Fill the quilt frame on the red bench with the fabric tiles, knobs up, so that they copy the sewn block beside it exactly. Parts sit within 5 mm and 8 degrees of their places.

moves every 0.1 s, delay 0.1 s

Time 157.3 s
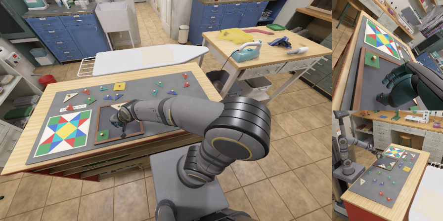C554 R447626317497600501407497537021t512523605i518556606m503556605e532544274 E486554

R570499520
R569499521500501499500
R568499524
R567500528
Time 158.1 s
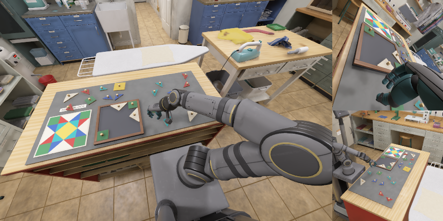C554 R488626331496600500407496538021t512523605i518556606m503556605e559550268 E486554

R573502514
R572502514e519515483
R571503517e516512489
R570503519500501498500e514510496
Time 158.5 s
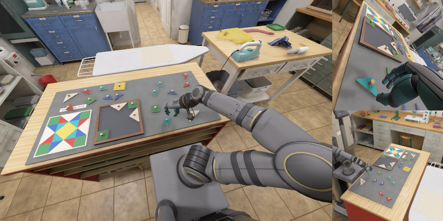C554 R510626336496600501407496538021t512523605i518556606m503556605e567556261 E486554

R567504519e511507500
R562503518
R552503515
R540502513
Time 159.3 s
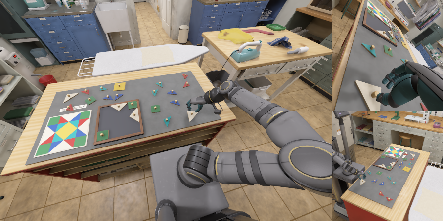C554 R538628344497600501408497538021t512523605i518556606m503556605e573560262 E486554

hold
hold
R499506502
R499513503
R499518503
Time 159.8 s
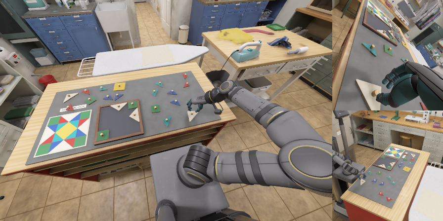C554 R538628344498600501408497538021t512523605i518556606m503556605e573560262 E486554

R499519502t501502499i500498499m500498500
R499515501
R499511500t500501500i500498500
hold
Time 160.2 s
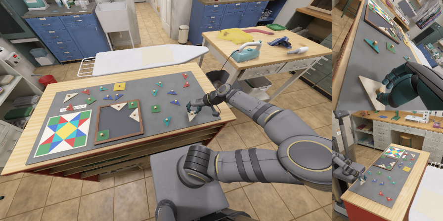C554 R538634345498600501408497538018t513524604i518555605m503555605e574560265 E486554

hold
hold
Rt500503500i500497500m500498500
R500500501t500505500i500494500m500496500
Rt500505500m500495500
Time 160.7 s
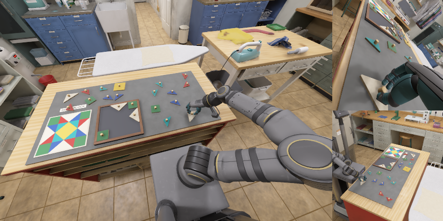C554 R538635344498600501408497538017t513524605i518553606m503554605e575561265 E486554

Rt500505500i500494500m500495500
Rt500502500i500497500m500495500
Rt500500499i500499499m500495500
Rm500497500
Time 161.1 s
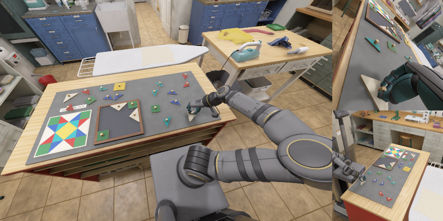C554 R538635345498600501408497538008t513528605i518549606m503548605e575561265 E486554

Rt500505499i499496499m500501500
R500499501
R500491501
R499482500m500500499
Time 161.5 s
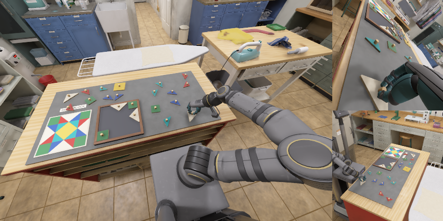C554 R538635345498600501408498538007t512528605i518548606m503548606e575561265 E486554

R494474499500501500500
R487472497500502500500
R476478494500504500500
R465486490500506500500
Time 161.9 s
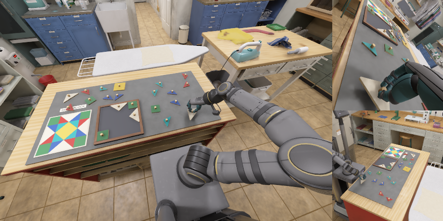C554 R537629344498600501408497539007t512528605i517548606m503548605e573559262 E486554

R454492487500508500500
R446495486500509500500
R441497489500510501500
R438498494500511501500
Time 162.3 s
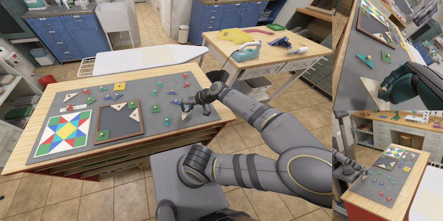C554 R524625341498600501411498546007t512528605i517548606m503548605e568557258 E486554

R435499499500511501500
R432499501500511501500
R428500497500511501500
R427500491500511501500
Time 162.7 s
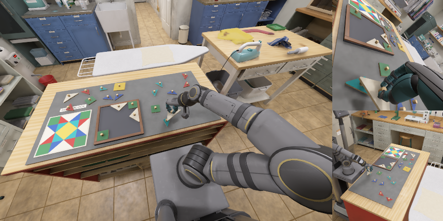C554 R505624339499600501417498556007t512528605i517548606m503548605e560552259 E486554

R427500482500511501500
R431501474500510501500
R438501467500510502500
R444501463500510502500
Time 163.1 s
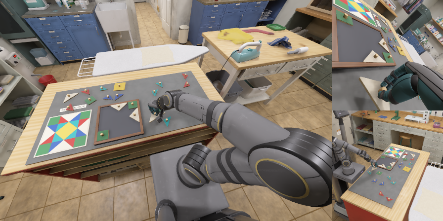C554 R483624334499600502425499566007t512528605i517548606m503548605e549547262 E486554

R447501465500511502500
R445501470500511501500
R441502476500511501500
R439503479499510501500
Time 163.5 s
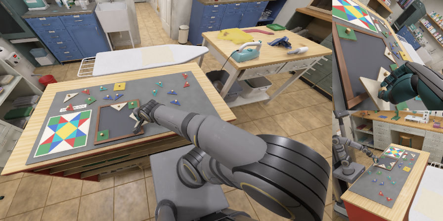C554 R466625324499600502433497574007t512528605i517548606m503548605e540547258 E486554

R440504481499509501500
R445504482499509501500
R454502486499507501500
R464500489500506502500
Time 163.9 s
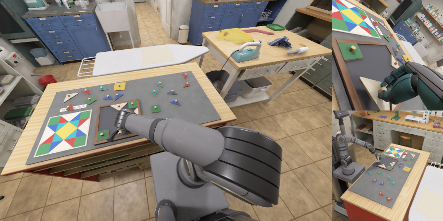C554 R448626317500600502441498581007t512528605i517548606m503548605e527545262 E486554

R477498494
hold
hold
hold
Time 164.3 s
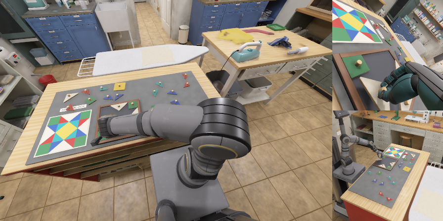C554 R439626314499600502446498584007t512528605i517548606m503548605e524545275 E486554

hold
hold
R502506500498503503500
R503512500496506506500
R503517500t502504499i500496499e499501511
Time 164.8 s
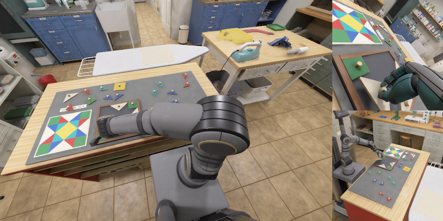C554 R438626314498600502446497584007t512528605i517548606m503548605e524545276 E486554

R502517500498504504500e498502516
R502514499e498502515
R502510498e498502510
R502506497e499501504
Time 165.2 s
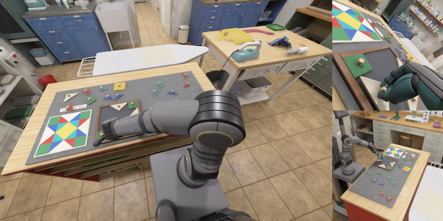C554 R439631314493600500451497587007t513528605i518548606m503548605e524545280 E486554

R501503497t501503499i500497499e499501501
Rt500501500i500499500
Rt500499500i500501500m500501500
Ri500502500m500502500
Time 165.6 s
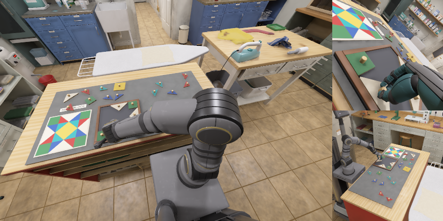C554 R439633313493600500451497587007t513528605i518548606m503548605e523545281 E486554

Rt500498500i500502500m500502500
R501500501t500497500i500503500m500503500
Rt500494500i500507500m500506500
Ri500507499
Rt500497499i500505499
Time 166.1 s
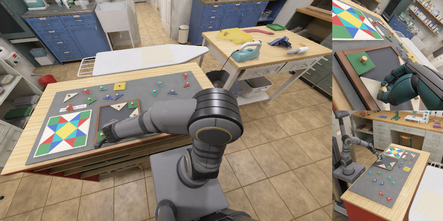C554 R439633313493600500451497587015t512525605i518552606m503553605e523545281 E486554

Rt500500499i500501499
hold
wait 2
R501493501
R501488502
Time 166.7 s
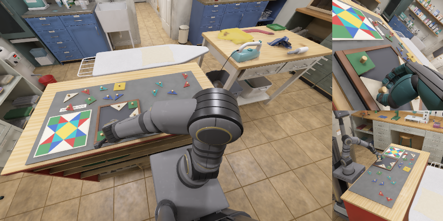C554 R439633313493600500451497587021t512523604i518556605m503556605e523545281 E486554

R505484506500502500500
R510485512500503500500
R519488523500506500500
R527492533500508499500
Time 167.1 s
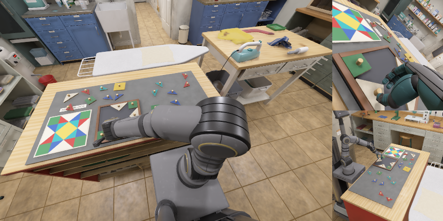C554 R440629314493600500452497588021t512523604i518556605m503556605e524545273 E486554

R536495544500511499500
R542496552500513499500
R547496557500514499500
R549497559500514499500
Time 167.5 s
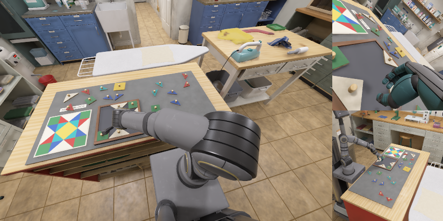C554 R449627326494600500461497592021t512523604i518556605m503556605e525545267 E486554

R550497559500514499500
R549498559500514499500
R549498559500515499500
R549498559500515499500
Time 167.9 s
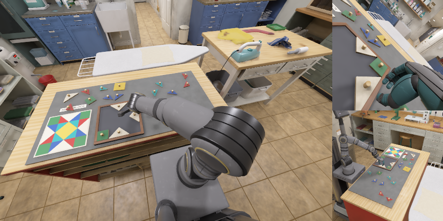C554 R464626344495600501475498597021t512523604i518556605m503556605e526545270 E486554

R550498559500515499500
R550499559500515499500
R550499559501515499500
R549499559501514499500
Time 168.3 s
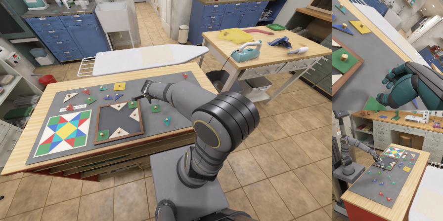C554 R479626363496600501491499600021t512523604i518556605m503556605e527545279 E486554

R549500558501514499500
R549500558500514499500
R549501559500515499500
R549501559500515499500
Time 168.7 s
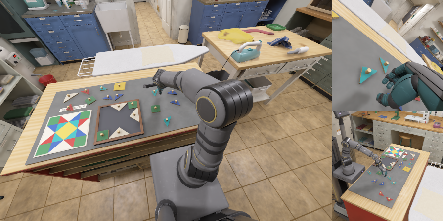C554 R493626381497600502506498600021t512523604i518556605m503556605e531547291 E486554

R550502559501515499500e515520542
R549502558501515499500
R549502558501515499500
R549502558501515499500
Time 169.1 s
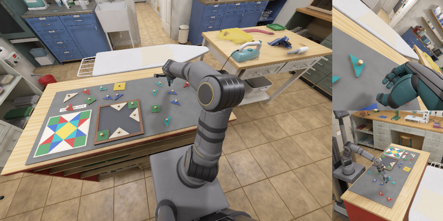C554 R508626399498600502522499598021t512523604i518556605m503556605e535553305 E486554

R549502559500514498500
R548503558500514499500
R546503555500513499500
R542503550501513499500
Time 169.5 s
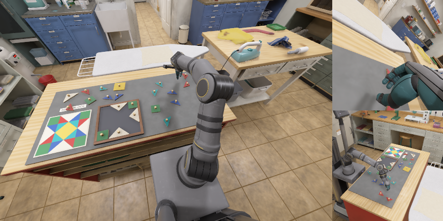C554 R523627418500600502537499593021t512523604i518556605m503556605e538563318 E486554

R534502542501510499500
R526501532501508499500
R516501520
R509500510
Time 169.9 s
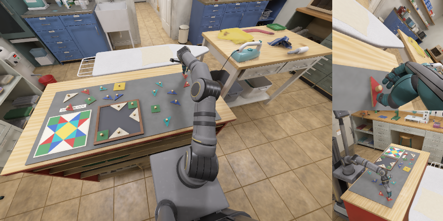C554 R534628432501600501548498588021t512523604i518556605m503556605e537578329 E486554

hold
hold
hold
hold
hold
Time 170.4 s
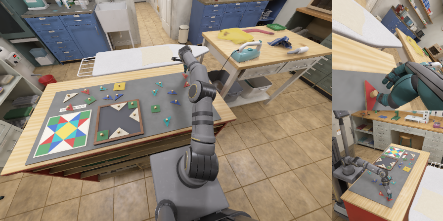C554 R537628435501600502550498587021t512523604i518556605m503556605e536582332 E486554

hold
R499499499
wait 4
R500506500
R500513500
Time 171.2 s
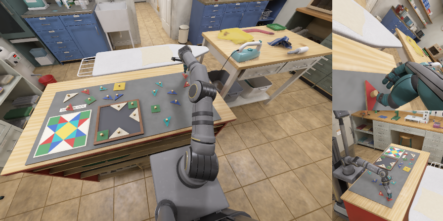C554 R536628434501600502550497587021t512523604i518556605m503556605e536581331 E486554

R500519500500501500500
R500519500t500502500i500498500m500498500
R500516500i500499500m501500500
R500511500i500499500m500499500
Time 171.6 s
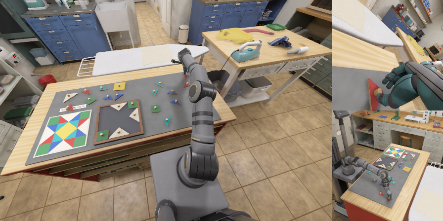C554 R536632434501600502550497587020t512523604i518556605m503556605e536582332 E486554

hold
hold
hold
Ri500499500
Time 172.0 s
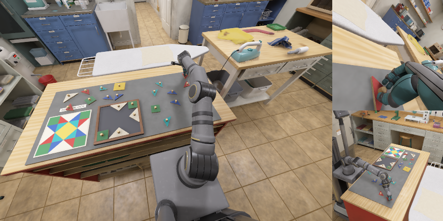C554 R536635434501600502550497586018t512524604i518555605m503555605e536582332 E486554

Rt500503500i500496500m500496500
Ri500496500
Rt500503500i500496500m500495500
Rt500503500i500495500m500495500
Rt500503500m500495500
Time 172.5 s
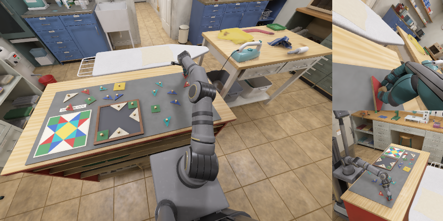C554 R536635434501600502550497586011t513527604i518551605m503551605e536582332 E486554

Rt500503500m500495500
Rt500499500i500501500m500497500
R500498499t500501499i500498499m500500499
R500491499t500502499m500501499
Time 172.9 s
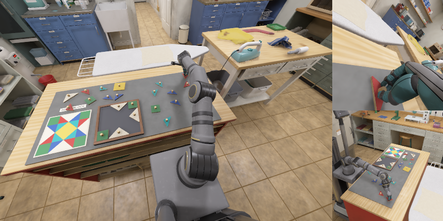C554 R536635434501600502550497586008t513527605i518549606m503547606e536582332 E486554

R500482499500499500500
R497474497500497500500
R493472493500494500500
R487477487500490500500
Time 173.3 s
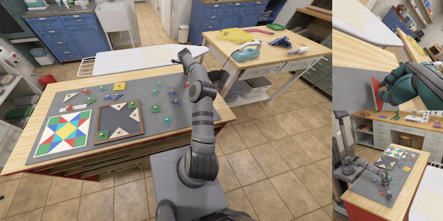C554 R536630434501600502549497587008t512528604i518548605m503548605e536581331 E486554

R480484481500486500500e512470480
R474491474500481500500
R469495470500477500500
R465497467500474500500
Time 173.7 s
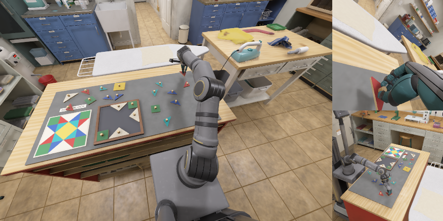C554 R530625428501600503535497594008t512528604i518548605m503548605e539573326 E486554

R464498466500474500500
R464498465500474500500
R464498465499474500500
R464498465499473500500
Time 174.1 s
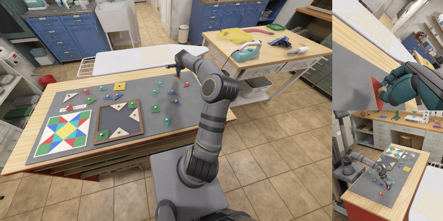C554 R519625417501600503508497600008t512528604i518548605m503548605e542563317 E486554

R464499465499473500500
R465499466500473501500
R464499466500474501500
R465499466500474501500
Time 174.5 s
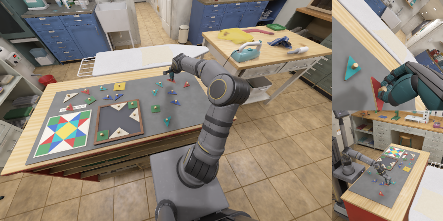C554 R508625406500600503479497598008t512528604i518548605m503548605e545558311 E486554

R464499466500474500500e515499491
R464500466500473500500e517502495
R464500466499473500500
R465500466499473500500
